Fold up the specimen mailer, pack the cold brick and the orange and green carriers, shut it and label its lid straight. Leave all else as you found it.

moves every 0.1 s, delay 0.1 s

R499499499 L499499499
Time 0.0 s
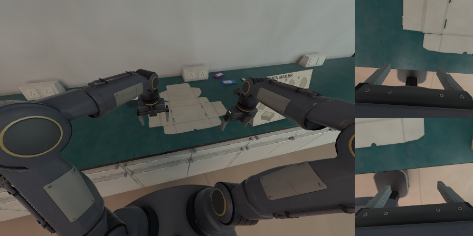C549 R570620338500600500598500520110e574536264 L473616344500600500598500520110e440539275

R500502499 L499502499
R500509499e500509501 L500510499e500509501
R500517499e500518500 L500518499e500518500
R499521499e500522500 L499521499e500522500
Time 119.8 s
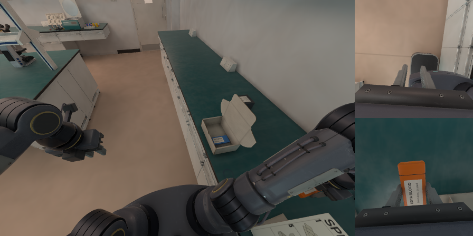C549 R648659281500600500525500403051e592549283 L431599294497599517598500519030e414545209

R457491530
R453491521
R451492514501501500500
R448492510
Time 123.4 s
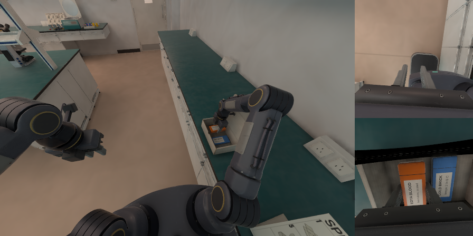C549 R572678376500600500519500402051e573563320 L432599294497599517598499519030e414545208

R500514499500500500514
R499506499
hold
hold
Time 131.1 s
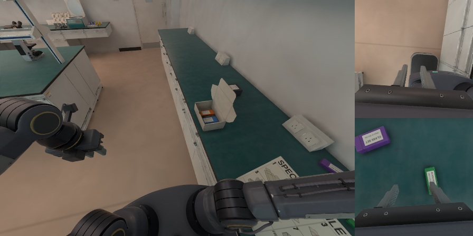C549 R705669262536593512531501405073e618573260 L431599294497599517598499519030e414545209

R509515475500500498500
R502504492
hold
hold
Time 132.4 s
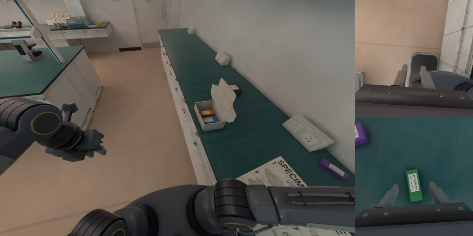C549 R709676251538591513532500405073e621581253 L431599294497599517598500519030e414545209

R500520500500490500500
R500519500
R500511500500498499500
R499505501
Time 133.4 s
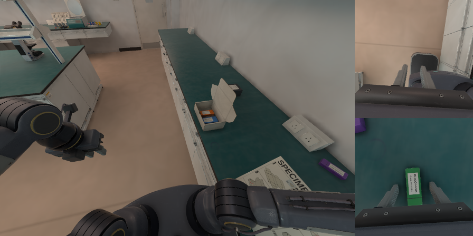C549 R710684251537591516540500408073e623587250 L431599294497599517598500519030e413545209

R499499500500500500460
R499499500500500500460
R499499500500500500460
hold
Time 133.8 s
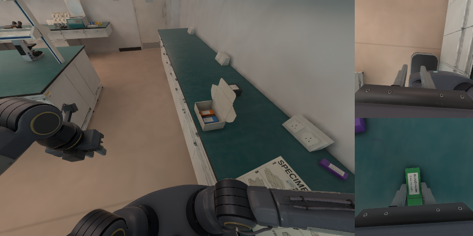C549 R710684251537591516540500408034e623587250 L431599294497599517598500519030e413545209

hold
hold
R499498500
R499493500
R499485500
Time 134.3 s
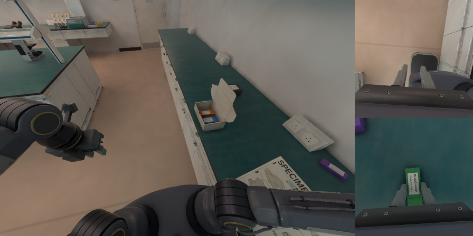C549 R710684251537591516540500408033e623587250 L431599294497599517598500519030e413545209

R498471500
R499462500
R499472500
R499491500
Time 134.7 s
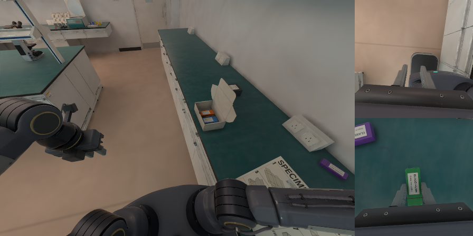C549 R710672251538591516540500408033e621580251 L431599294497599517598499519030e414545209

hold
hold
R488492519500496500500
R476484538499492500500
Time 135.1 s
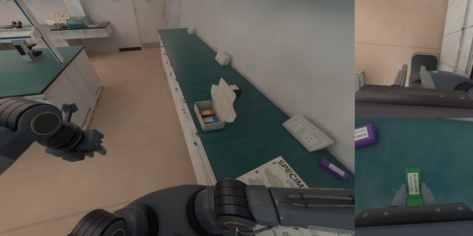C549 R709671251537591516541500409033e620579252 L431599294497599517598500519030e413545209

R470482546498491500500
R469485544498491501500
R468489544499490502500
R468492543499490501500
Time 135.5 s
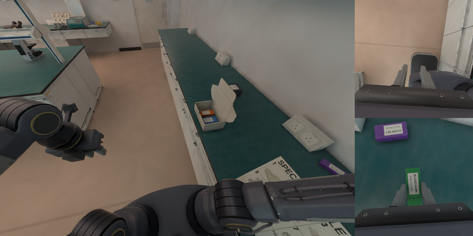C549 R697664271534592519553498415033e614567259 L431599294497599517598500520030e414545209

R467494543499491501500
R466495543499491501500
R466496543499491501500
R466498542498490501500
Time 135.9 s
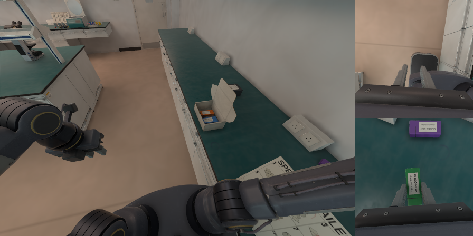C549 R682662290530593522565497424033e607558266 L431599294497599517598500519030e414545209

R465498542498490501500
R465499542499491501500
R466499542499491501500
R465499542499491501500
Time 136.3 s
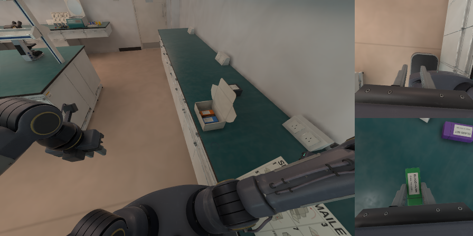C549 R667662309525594524575496434033e601553272 L431599294497599517598500519030e414545209

R465498540499491501500
R463499540499490501500
R461499537499491501500
R458498535499491501500
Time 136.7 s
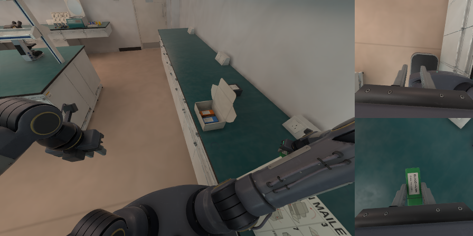C549 R652662327521594525584496445033e596551278 L431599294497599517598500519030e414545209

R455497532499490501500
R454497529499491501500e489494507
R453497524498491501500e489494505
R451496520498491501500
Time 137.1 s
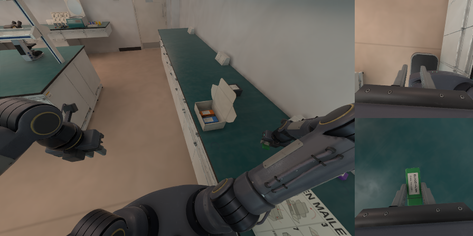C549 R632661341516595526590496458033e591548283 L432599294497599517598500519030e414545208

R449496516499491501500
R448496512499491501500
R447496508499490501500
R445495505499490501500
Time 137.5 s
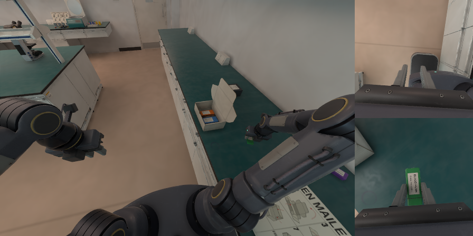C549 R610660347511596526596497471033e585545284 L432599294497599517598500519030e414545208

R445495502499491501500
R445495500498491501500
R446495500498491501500
R446495500499491501500
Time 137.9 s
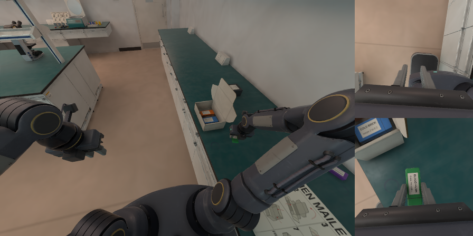C549 R586658349507597525599497485033e579542283 L432599294497599517598500519030e414545209

R446495500499490501500
R445495500499490501500
R445496500498491501500
R447496500498491501500
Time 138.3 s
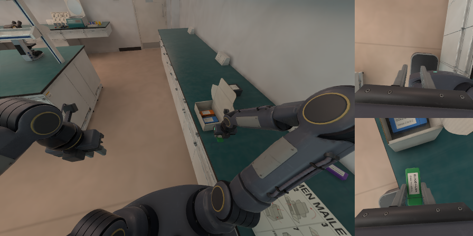C549 R562656349502597524600498499033e575540284 L432599294497599517598499519030e414545209

R446495501499490501500
R446495500499491501500
R446495500499491501500e490504518
R450495500499491502500
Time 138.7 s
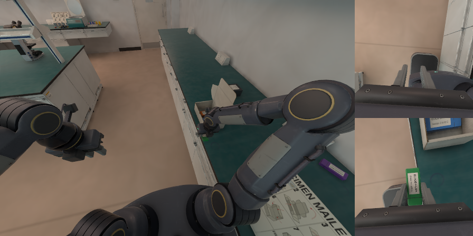C549 R539654349499598522599498513033e571541290 L432599294497599517598499519030e414545208

R468497499499494501500
R489499499
hold
hold
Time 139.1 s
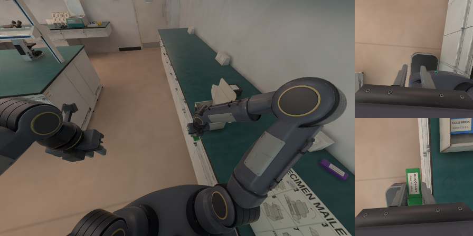C549 R527653349496598520598499520033e568542295 L432599294497599517598499519030e414545208

hold
hold
R502500498
hold
hold
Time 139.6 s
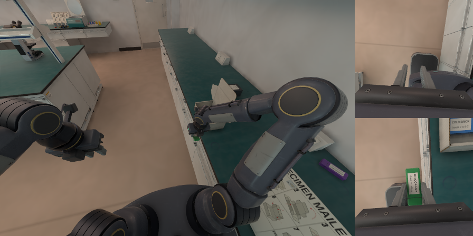C549 R528653349496598520598500520033e568542295 L432599294497599517598499519030e414545208

hold
B501501498
B503504494
B506508488
R499499500 B510512481
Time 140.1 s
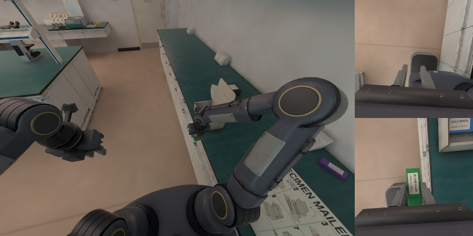C549 R528653349496598521598500520033e568542295 L431599294497599517598500519030e414545208

B514516474
B517519467
B520523461
B523527456
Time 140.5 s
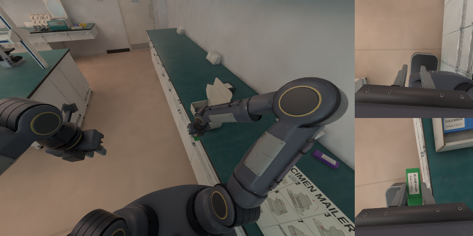C549 R528653349496598521598500520033e568542295 L432599294497599517598499519030e416545207

B526530450
B530533444
B533536439
B535538435
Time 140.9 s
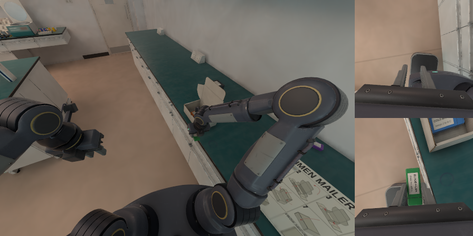C549 R528653349496598521598500520033e568542296 L431599294497599517598499519030e417545206

B537540431
B539542427
B541544424
B543546422
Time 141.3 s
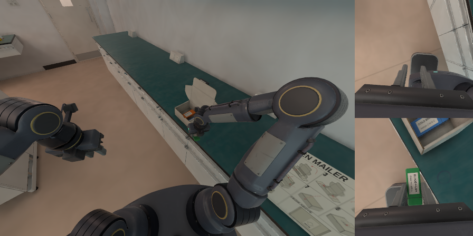C549 R528653349496598521598500520033e569542296 L432599294497599517598499519030e418545205

B544547419
B544547419
B545547418
B546549415
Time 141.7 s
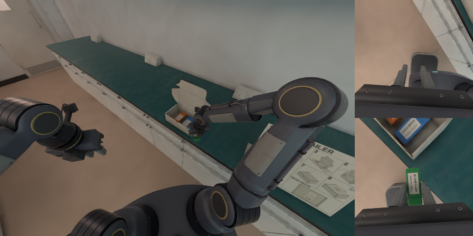C549 R528653349496598521598500520033e569542296 L432599294497599517598499519030e418545205

B546549414
B546549417
B546548417
B543546420
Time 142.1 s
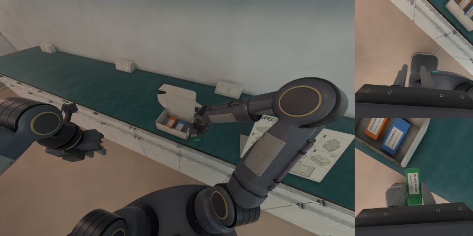C549 R528653349496598521598500520033e569542296 L432599294497599517598499519030e418545205

B542545422
B540543426
B540543426
B537540431
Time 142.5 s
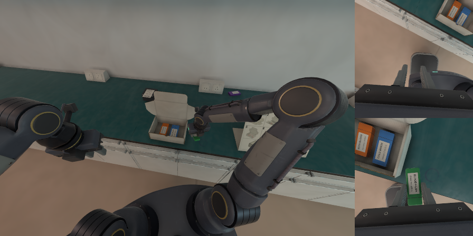C549 R528653349496598521598500520033e569542296 L432599294497599517598499519030e418545205

B534537437
B531535442
B528532447
B526529450
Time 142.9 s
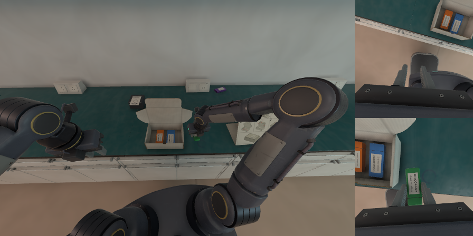C549 R528653349496598520598500520033e569542295 L432599294497599517598499519030e417545206

B523526456
B520523462
B516518469
B512514477
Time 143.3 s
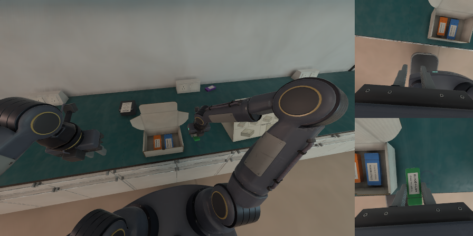C549 R528653349496598520598500520033e569542295 L432599294497599517598499519030e416545207

B509511483
B506507489
hold
hold
